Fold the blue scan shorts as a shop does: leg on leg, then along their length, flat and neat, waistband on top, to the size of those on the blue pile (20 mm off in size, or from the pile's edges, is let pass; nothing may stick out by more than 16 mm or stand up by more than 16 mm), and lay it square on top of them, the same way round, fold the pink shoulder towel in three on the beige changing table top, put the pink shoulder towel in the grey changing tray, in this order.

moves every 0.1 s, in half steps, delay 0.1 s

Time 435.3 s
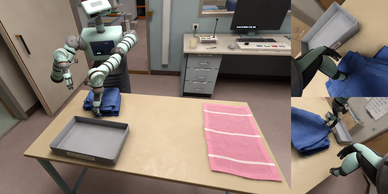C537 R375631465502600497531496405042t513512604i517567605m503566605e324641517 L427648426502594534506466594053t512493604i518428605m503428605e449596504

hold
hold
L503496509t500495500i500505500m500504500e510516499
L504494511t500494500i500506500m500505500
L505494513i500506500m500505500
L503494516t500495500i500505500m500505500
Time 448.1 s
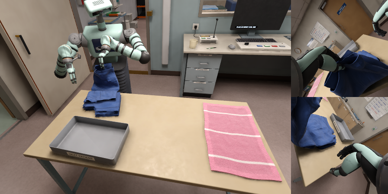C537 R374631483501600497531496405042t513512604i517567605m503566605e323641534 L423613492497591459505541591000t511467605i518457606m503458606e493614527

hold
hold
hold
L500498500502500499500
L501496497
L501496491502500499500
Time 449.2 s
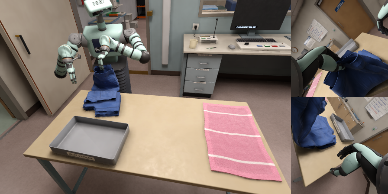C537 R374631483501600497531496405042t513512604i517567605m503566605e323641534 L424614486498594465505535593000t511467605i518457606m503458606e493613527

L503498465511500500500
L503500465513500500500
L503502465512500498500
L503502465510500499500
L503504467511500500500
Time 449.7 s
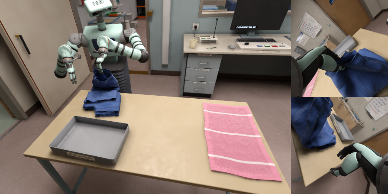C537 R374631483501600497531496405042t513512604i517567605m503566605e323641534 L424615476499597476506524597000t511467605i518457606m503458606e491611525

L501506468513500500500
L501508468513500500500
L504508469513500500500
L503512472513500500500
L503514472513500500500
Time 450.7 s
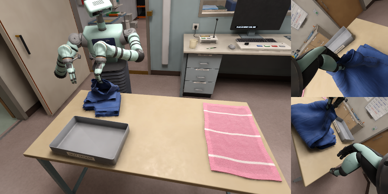C537 R374631483501600497531496405042t513512604i517567605m503566605e323641534 L425623459501600501506499600000t511467605i518457606m503458606e482608522

L501502497503500501500
hold
L501496502
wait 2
L501498502502500499500
L502500499
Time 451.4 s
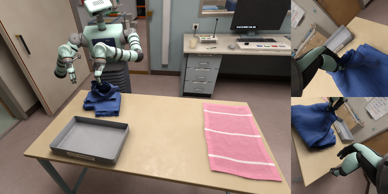C537 R374631483501600497531496405042t513512604i517567605m503566605e323641534 L425624457500600503506497600000t511467605i518457606m503458606e481608522

L501502496504500499500
L502504493504500501500
L500508489506500500500
L502512487508500499500
L503514484508500499500
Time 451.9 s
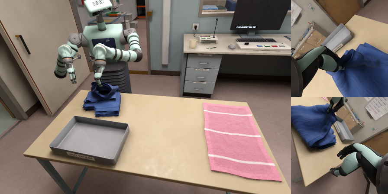C537 R374631483501600497531496405042t513512604i517567605m503566605e323641534 L426626455501600508506492600000t511467605i518457606m503458606e479607522

L502516482510500499500
L501518485510500499500
L502518487510500499500
L502518487511500500500
L504518486509500501500
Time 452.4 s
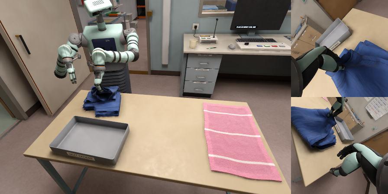C537 R374631483501600497531496405042t513512604i517567605m503566605e323641534 L426632450502598518506482598000t511467605i518457606m503458606e473605520

L502520487508500499500
L502522489510500499500
L501522491510500499500
L502520493508500499500
L502518493508500499500
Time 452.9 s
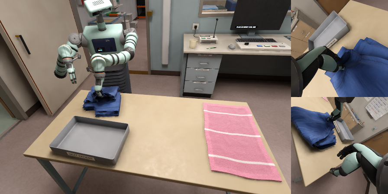C537 R374631483501600497531496405042t513512604i517567605m503566605e323641534 L426639446502596528505472596000t511467605i518458606m503458606e464602520

L501518497508500499500
L500516500506500500500
L503512501504500501500
L504506505502500499500
hold
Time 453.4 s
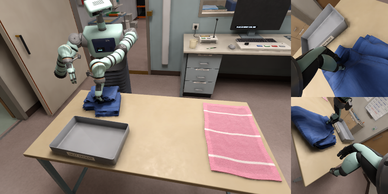C537 R374631483501600497531496405042t513512604i517567605m503566605e323641534 L426644444502594535506465593000t511467605i518458606m503458606e452596521

L505498509
L505498509500500500500
hold
hold
hold
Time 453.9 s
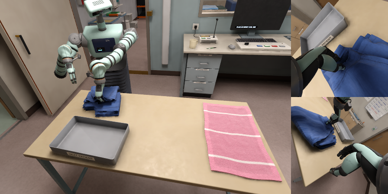C537 R374631483501600497531496405042t513512604i517567605m503566605e323641534 L426645444503593536505464593000t511467605i518458606m503458606e451595521

hold
hold
L503496501494500500500
L503496497488500502500
L503496497484500503500
L504496499485500501500
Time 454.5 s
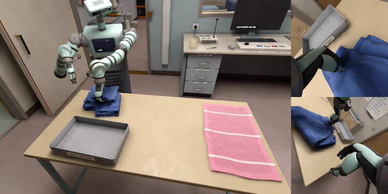C537 R374631483502600497531496405042t513512604i517567605m503566605e323641534 L426645443502595531506468595000t511467605i518458606m503458606e455598520

L503496501492500501500
L501494504496500501500
hold
hold
hold
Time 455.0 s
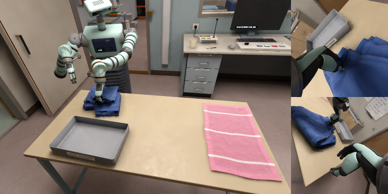C537 R374631483501600497531496405042t513512604i517567605m503566605e323641534 L426645442502597524506475597000t511467605i518457606m503458606e461603520

hold
L502498506
hold
L504496505
L504496505
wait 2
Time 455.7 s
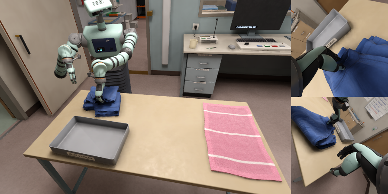C537 R374631483501600497531496405042t513512604i517567605m503566605e323641534 L427645442502597525506475597000t511467605i518457606m503458606e461603520

hold
L501496504498500501500t507460475i497524485m502513491
L502496499t504483492i499505497m500497498
L501498497496500501500t502513500i500480501m500477501
L502498499t501526500i500471500m500475500
L502496499496500499500t502531499i500472498m502477498
L502496499496500499500t500520499i500485498m501487498
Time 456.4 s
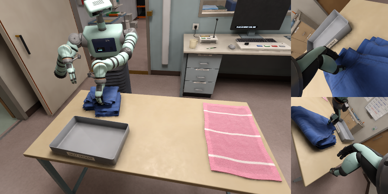C537 R374631483501600497531496405042t513512604i517567605m503566605e323641534 L427645440501597523506477597021t513475605i518443607m502441607e461603520

L502496499496500501500t500507499i500496499
L502496499496500501500m500498500
L502496499496500499500
L502498499496500499500t500499500
L502498499496500501500
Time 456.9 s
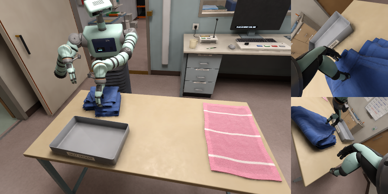C537 R374631483501600497531496405042t513512604i517567605m503566605e323641534 L427645439501598519506481598052t513493604i518428605m504429605e461603520

L502496499496500501500
L502496499
L502496499496500499500
L502496499
L503496501496500501500
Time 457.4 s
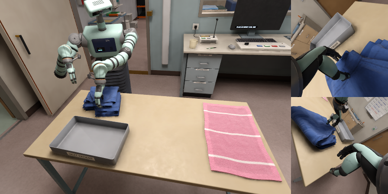C537 R374631483501600497531496405042t513512604i517567605m503566605e323641534 L426645437501599516506484599052t513493604i518428605m504429605e460602520

L503496503
hold
hold
hold
R503494501t500496500i500504500m500505500 L499492504
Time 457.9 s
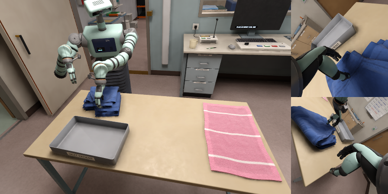C537 R374631483501600497531496405042t513512604i517567605m503566605e323641534 L427645436501599514506486599052t513493604i518428605m504429605e461603520

R506492498 L501488502498500501500
R509490495500502500500t500496500 L501480502494500500500
R512486492 L503472503492500501500
R516482486500504500500 L505464502490500501500
R519480481 L508458504489500500500
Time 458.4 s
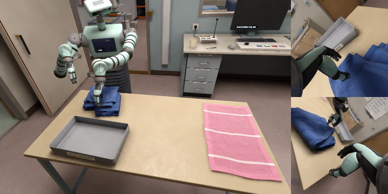C537 R376629481501600497530497405050t513508604i517570605m503571605e324639532 L427640435500600509506491599052t513493604i518428605m504429605e462602520

R521480476498504501500 L513456506491500499500
R522480473498506501500 L518456511494498500500
R523480469500506500500 L526456521496498501500
R523482469500506500500e537486479 L533460529496498501500
R524482471498506501500e538488481 L538464531
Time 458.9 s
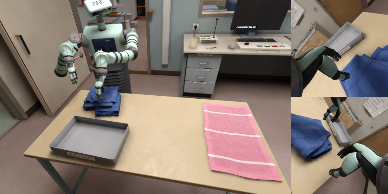C537 R381625472501600497525497403050t513508604i517570605m503571605e330633526 L431629437500600502505498600052t513493604i518428605m504429605e472602520

R524484473498506501500e534486482 L540468535498500501500
R525486474498506501500 L538474536496500499500e553504511
R524486479 L534478537496498499500
R526486483499504498500 L532480538
R526488483499506498500 L532484538500498500500
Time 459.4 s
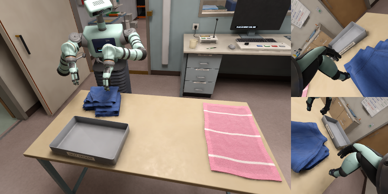C537 R388622464500600497521497402050t513508604i517570605m503571605e339629521 L441622446500600498504502600052t513493604i518428605m504429605e487605523

R524490483498506501500 L531486536
R521490488498506501500 L529490534498498501500
R518492492 L524492532
R513494494500502500500 L518494528
R508496497500502500500 L510496518
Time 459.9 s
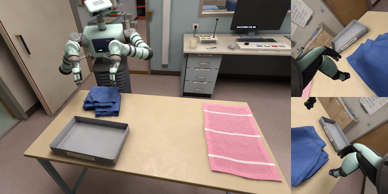C537 R394620460500600497516497401050t513508604i517570605m503571605e345625518 L449620455500600496502504600052t513493604i518428605m504429605e498607527

R504496501 L506498511
L502496506500500500500
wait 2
R499496503
hold
L498496501
L496496501
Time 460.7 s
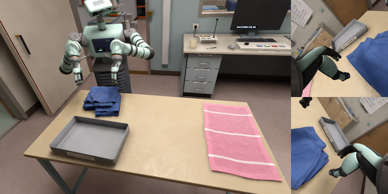C537 R396620459500600497515497401050t513508604i517570605m503571605e346624518 L451620457500600496502504600052t513493604i518428605m504429605e501607529

hold
hold
hold
R498496507497500499500t500495500i500505500m500505500 L499498504497500499500t500505500i500495500m500495500
R500496511496500499500t500490500i500510500m500510500 L500498511496500499500t500509500i500491500m500491500
